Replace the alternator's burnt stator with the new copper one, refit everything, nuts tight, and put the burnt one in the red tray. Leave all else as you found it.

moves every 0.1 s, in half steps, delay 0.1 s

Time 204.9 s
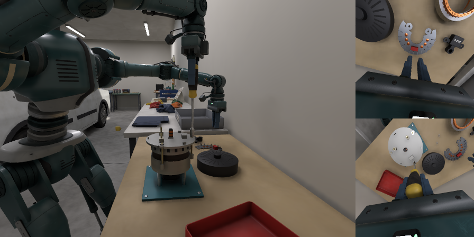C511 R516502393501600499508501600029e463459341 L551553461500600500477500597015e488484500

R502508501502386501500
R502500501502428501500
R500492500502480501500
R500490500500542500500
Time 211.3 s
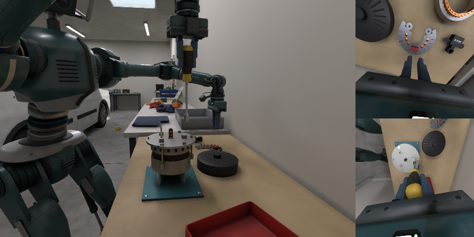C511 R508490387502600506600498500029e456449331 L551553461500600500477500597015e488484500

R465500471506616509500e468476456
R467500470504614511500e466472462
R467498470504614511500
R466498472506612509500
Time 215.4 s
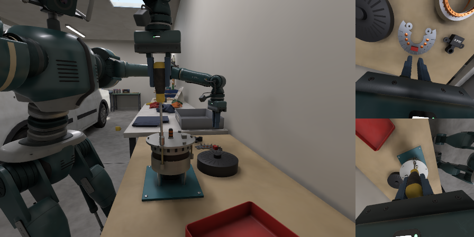C511 R493503372501600505400501491029e436431321 L551554461500600500477500597015e488484500

R499500504499416494500
R499502502501414496500
R499502502501414496500e511522486
R499502504500418497500
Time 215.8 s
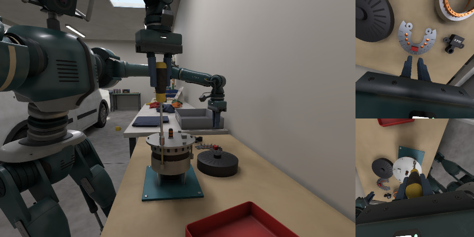C511 R493503373501600504430503429029e439436318 L551553461500600500477500597015e488484500

R500502507496426499500
R501502506497454500500
R500500503499482502500
hold
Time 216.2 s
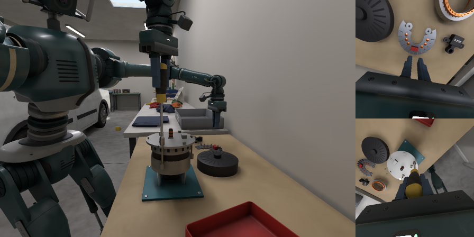C511 R493503373500600502452501412029e441438318 L551553461500600500477500597015e488484500

hold
R499500502500454500500
R500502503498406499500e515520494
R500502503500388500500
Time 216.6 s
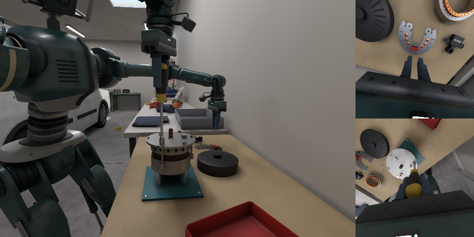C511 R493503374500600500494500400029e442440317 L551553461500600500477500597015e488484500

R500502500500386500500
R500502500500386500500
R498502499500386500500e510524493
R498500499502388501500
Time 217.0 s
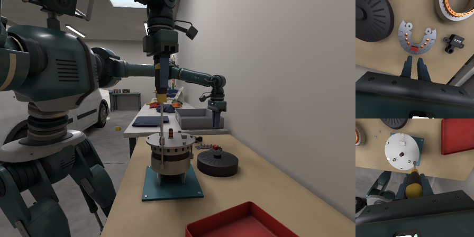C511 R493503374500600500571500429029e445446315 L551554461500600500477500597015e488484500

R498500499500386500500
R500500500500386500500e511522496
R500500500500386500500
R500500500500388500500
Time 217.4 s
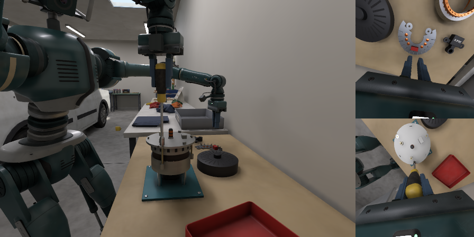C511 R493503374500600499600500506029e447451314 L551553461500600500477500597015e488484500

R498500499500386500500e508520496
R498500499500384500500
R500500500500386500500
R500500500500386500500e507516500
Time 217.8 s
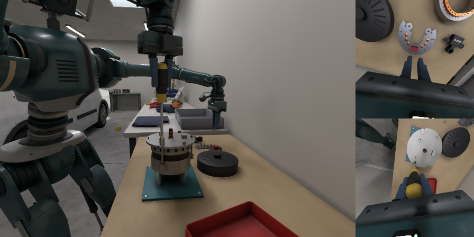C511 R493503374500600500561500579029e449456313 L551553461500600500477500597015e488484500

R500500500500386500500
R499500502500388500500
R500500500500388500500
R500500500500386500500e506514499
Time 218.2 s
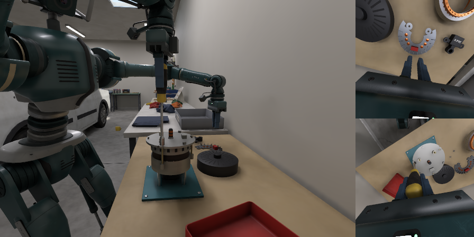C511 R493503374501600500492500600029e451460312 L551553461500600500477500597015e488484500

R500498500500394500500
R499490502500432500500
R499484502500482500500
R500486500500542500500
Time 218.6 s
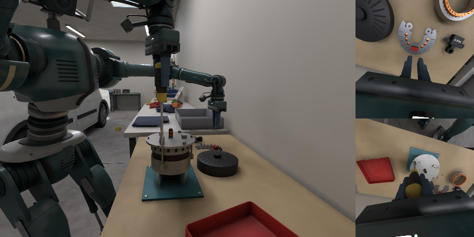C511 R493502374500600500446500584029e451461313 L551553461500600500477500597015e488484500

R500494500499588502500
R500498500499608502500e492478501
R500500500499614502500
R498500499500614500500
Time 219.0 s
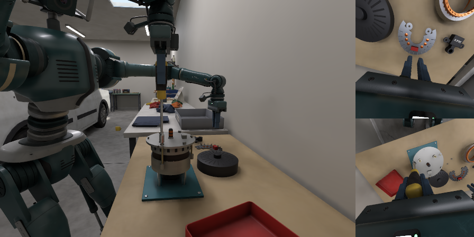C511 R493501374500600499527501596029e450457313 L551553461500600500477500597015e488484500

R498500499500612500500
R500500497499612502500e490476503
R500500500499614502500
R500500500499612502500
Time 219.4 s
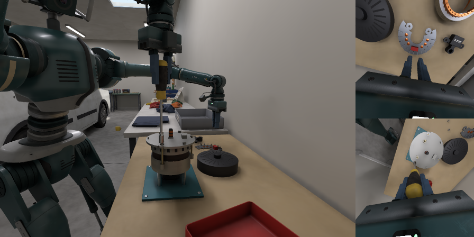C511 R493501374500600499584501554029e448453314 L551553461500600500477500597015e488484500

R500500500500612500500
R501500498499612502500e491476506
R500498500499612502500
R500498500499612502500
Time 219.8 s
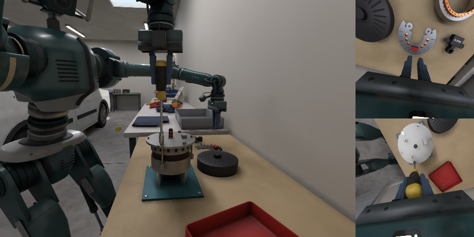C511 R493501374499600499593501464029e447448315 L551553461500600500477500597015e488484500

R499500502500612500500
R498500499500612500500e487474508
R498500499499614502500
R500500500500614503500
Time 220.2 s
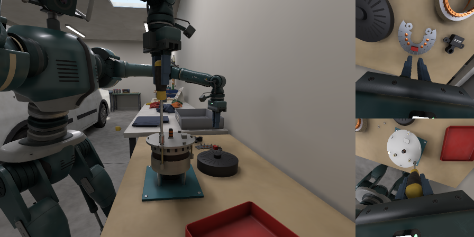C511 R493502374499600500536500407029e444444316 L551553461500600500477500597015e488484500

R500500500499614502500e488472513
R500500500499614502500
R500500500499610502500
R500500500499610502500e485470516
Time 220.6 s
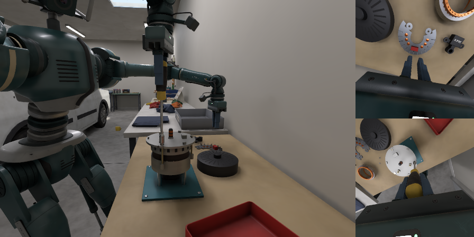C511 R493502374499600501464500407029e441438319 L551553461500600500477500597015e488484500

R500500500499614502500
R500498500499614502500
R500500500500612503500
R501500498502612501500e482468527
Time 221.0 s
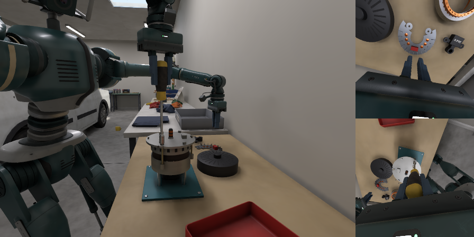C511 R493502374499600501403500475029e438432323 L551553461500600500477500597015e488484500

R500500500499604502500
R500506500499566502500
R500510500
R501510498500504500500
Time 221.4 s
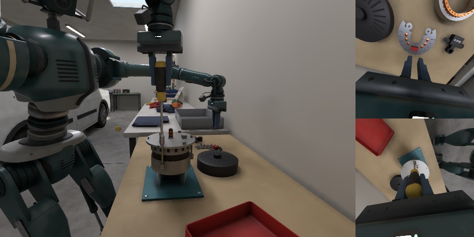C511 R493502374500600501401500514029e436427327 L551553461500600500477500597015e488484500

hold
R500510500
hold
R500510500500490500500
R500510500500448500500
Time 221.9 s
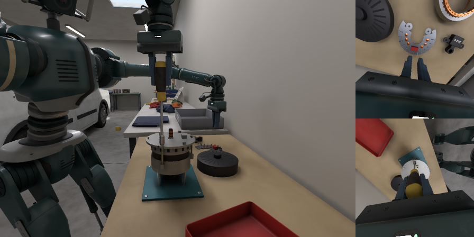C511 R493503374500600501401500514029e436428327 L551553461500600500477500597015e488484500

R500504500500404497500
R498500499501386498500
R498500499501382498500
R500500500501382498500e514530478
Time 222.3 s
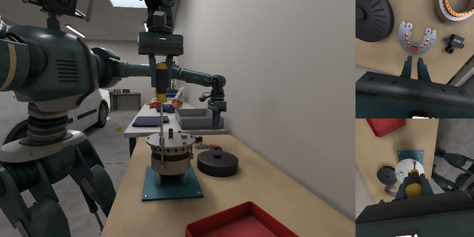C511 R493504374500600501414500448029e440434321 L551553461500600500477500597015e488484500

R500500500501380498500
R500500500501380498500
R500500500501382498500
R500500500500380500500e514526488
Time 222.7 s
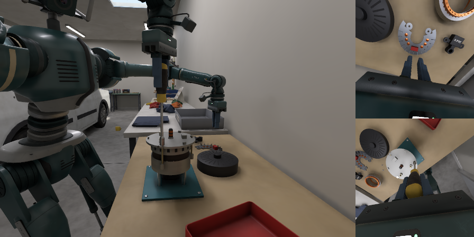C511 R493503374499600500485500401029e443441317 L551553461500600500477500597015e488484500

R500500500500380500500
R498500499501380498500
R498500499501380498500e510526490
R500500500500382500500
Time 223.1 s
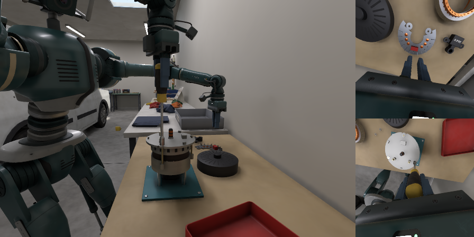C511 R493503374500600500576500435029e445447315 L551553461500600500477500597015e488484500

R499500502500382500500
R499500502500382500500e511522496
R498500499500382500500
R500500500500382500500
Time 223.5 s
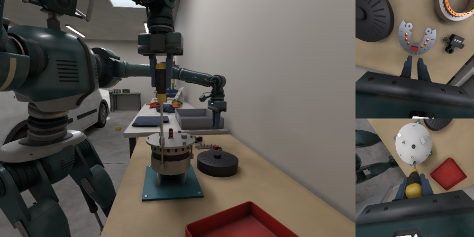C511 R493503374500600499599500517029e448452313 L551553461500600500477500597015e488484500

R500500500500382500500e508522496
R500500500500382500500
R500500500500382500500e507518498
R500500500500382500500
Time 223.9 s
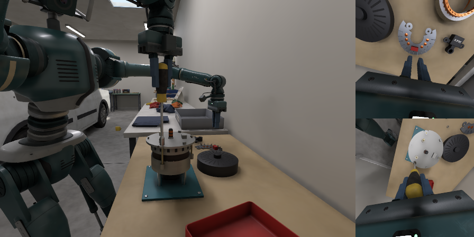C511 R493503374500600500550500586029e450457313 L551553461500600500477500597015e488484500

R500500500500382500500
R500500500500380500500e506516499
R500498500500388500500
R499490502500430500500
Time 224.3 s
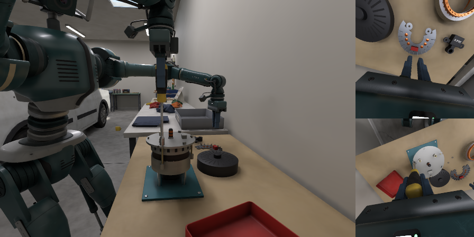C511 R493503374500600500476500597029e451461312 L551554461500600500477500597015e488484500

R500484500500482500500
R498486499499542502500
R498494499499588502500
R500498500500608500500e492478501
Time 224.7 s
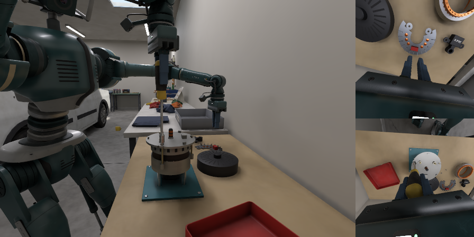C511 R493501374500600499489501599029e451459313 L551553461500600500477500597015e488484500

R500500500500610500500
R500500500499612502500
R500500500499612502500
R500500500500612500500e490476503
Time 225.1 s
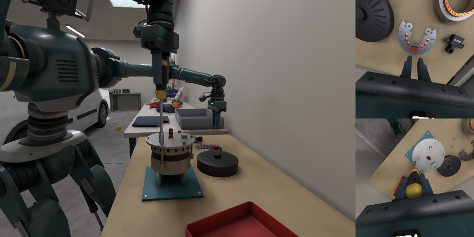C511 R493501374500600499558501582029e449455313 L551553461500600500477500597015e488484500

R498500499499612502500
R498500499499612502500
R500500500499614502500
R500500500500612500500e488474506
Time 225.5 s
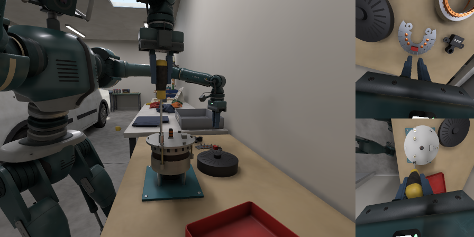C511 R493501374499600499600501501029e447450314 L551553461500600500477500597015e488484500

R500500500499612502500
R500498500499612502500
R500500500499612502500
R500500500499612502500e487472508
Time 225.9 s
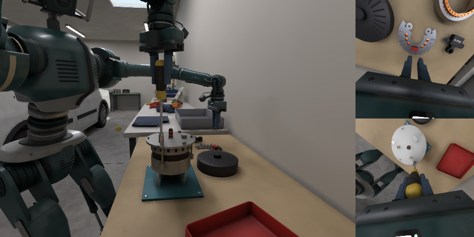C511 R493501374499600500568501426029e445445316 L551553461500600500477500597015e488484500

R499500502499612502500
R500500500499614502500
R498500499499612502500
R498500499499612502500e484470515
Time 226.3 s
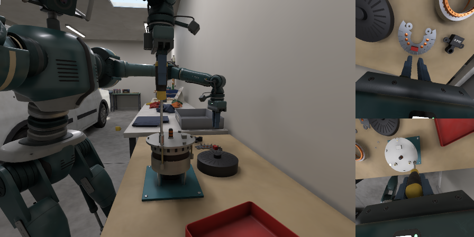C511 R493502374499600500502500400029e442440318 L551553461500600500477500597015e488484500

R500500500499614502500
R500498500499614502500
R501498498499612502500
R501500498499614502500
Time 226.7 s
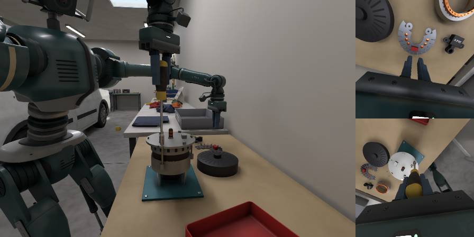C511 R493502374499600501427500432029e439433322 L551553461500600500477500597015e488484500

R500500500499612502500e481466528
R500500500500612500500
R500500500500604500500
R500506500500566503500
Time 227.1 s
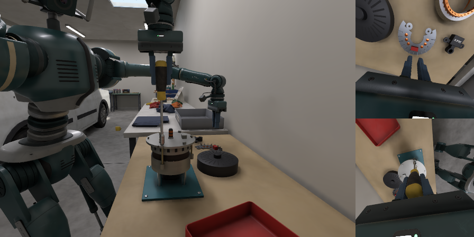C511 R493502374501600501401501517029e435427328 L551553461500600500477500597015e488484500

R500512500
hold
R500512500500500500500
hold
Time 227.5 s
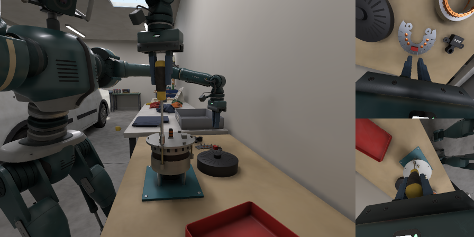C511 R493502374500600500404500529029e435426329 L551553461500600500477500597015e488484500

hold
R500512500500450500500
R499512502500404500500
R498512499501386498500
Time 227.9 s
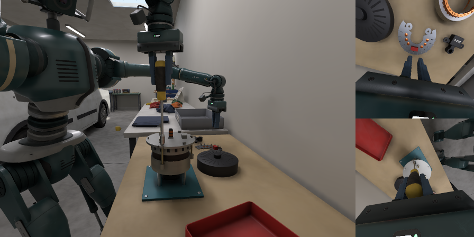C511 R493502374500600500400500496029e437429326 L551553461500600500477500597015e488484500

R500512497501386498500
R500512497501384498500e518532473
R500512500500384500500e517530478
R500512500500384500500e518534479
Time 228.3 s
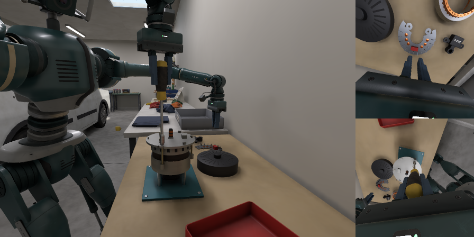C511 R493502374500600500435500424029e440435321 L551553461500600500477500597015e488484500

R498512499500384500500e517536480
R500512497503386500500e514534481
R500512497502386501500
R501512498500386500500
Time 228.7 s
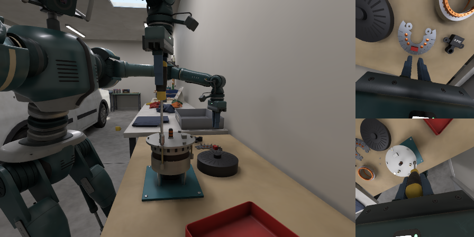C511 R493502374500600500514500401029e443441317 L551553461500600500477500597015e488484500

R498512499500384500500
R500512497502384501500e512530487
R500512497502384501500e511528488
R500512497502384501500e513530490
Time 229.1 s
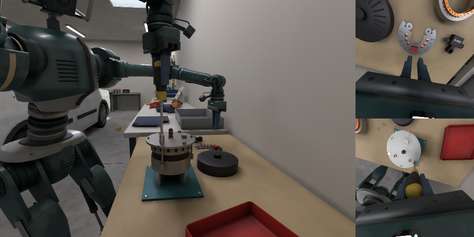C511 R493502374500600499576500435029e445446315 L551553461500600500477500597015e488484500

R501512498500384500500e513530490
R501512498500384500500e513530492
R501512498500386500500e510528493
R501512498500384500500e510528493
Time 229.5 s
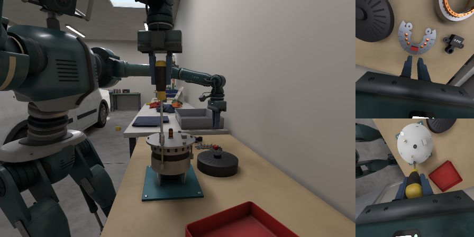C511 R493502374500600499597500523029e447451314 L551553461500600500477500597015e488484500

R501512498502384501500e510528493
R501512498502384501500e509528494
R501512498500386500500e509528494
R501510498500386500500e509526494
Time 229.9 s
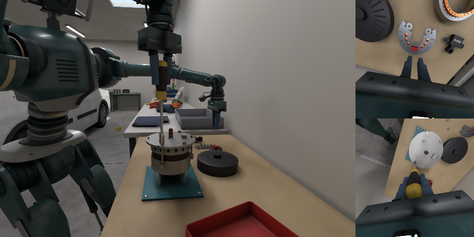C511 R493502374501600499547500588029e449455313 L551553461500600500477500597015e488484500

R501510498502386501500e508526493
R501510498502384501500e506526495
R500510500500392500500e505522496
R500502500500432500500
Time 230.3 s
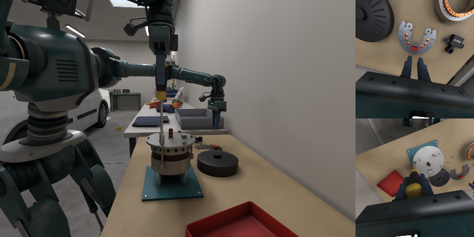C511 R493502375501600500469501595029e451459313 L551553461500600500477500597015e488484500

R501496498502482501500
R501492498502540501500
R501492498499588502500
R500498500499608502500
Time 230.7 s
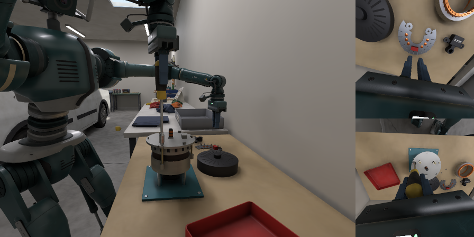C511 R493501374500600500480500598029e450458313 L551553461500600500477500597015e488484500

R500500500499612502500e492478501
R500500497500614500500
R498500499500612500500
R498500499499612502500
